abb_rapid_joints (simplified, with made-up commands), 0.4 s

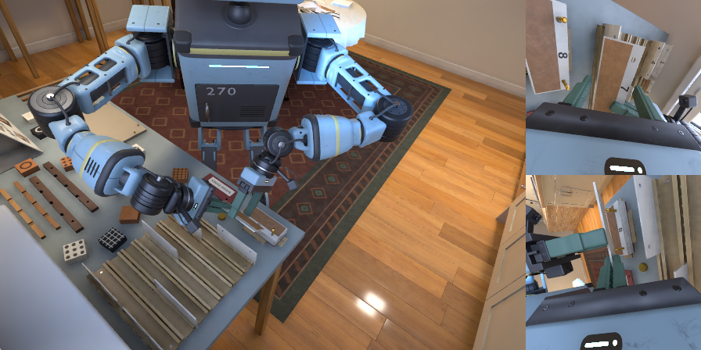R joints 108 38 -98 91 -43 55 -4, 484 -55 118, -26 75 -61, 45 -46 -76, 2. L joints 108 29 -96 115 50 -57 -38, 501 -13 115, 45 -45 -77, 53 -56 64, 73. Torso joints 423. Base. Camera 993 -70 767, -69 14 -71, 12 99 8
T_ROB_R: MoveAbsJ [107.7,38.3,-97.9,90.8,-43.1,55.3,-4.2], v10, fine, tool0;
T_ROB_R: g_MoveTo 2.3;
T_ROB_L: MoveAbsJ [108.1,28.6,-96.0,115.0,49.9,-56.6,-37.9], v10, fine, tool0;
T_ROB_L: g_MoveTo 73.0;
Set_torso [423.4];
Set_base [0.0,0.0,0.0];

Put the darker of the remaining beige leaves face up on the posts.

T_ROB_R: g_MoveTo 0.3;
T_ROB_L: MoveAbsJ [107.9,28.4,-96.1,114.8,49.2,-56.5,-37.9], v10, fine, tool0;
T_ROB_L: g_MoveTo 53.0;
